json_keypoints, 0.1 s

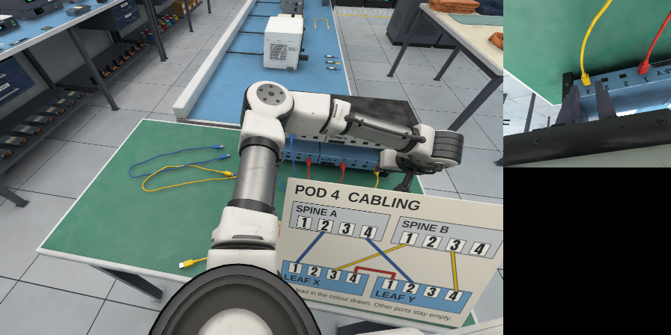R 587 -483 92, 47 -18 -87, 35 94 0, 24. Base. Head -10 50. Camera 246 -14 596, 63 -11 -77, -18 -98 0
{"arm": {"points": [530.7, -461.7, 195.7, 578.8, -503.5, 91.7, 594.3, -462.6, 91.7]}, "base": [0.0, 0.0, 0.000], "head": [-0.177, 0.872]}

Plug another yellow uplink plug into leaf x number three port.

{"arm": {"points": [525.4, -428.8, 243.2, 571.4, -474.0, 139.6, 589.7, -434.2, 139.6]}, "base": [-0.1, 0.0, 0.000]}
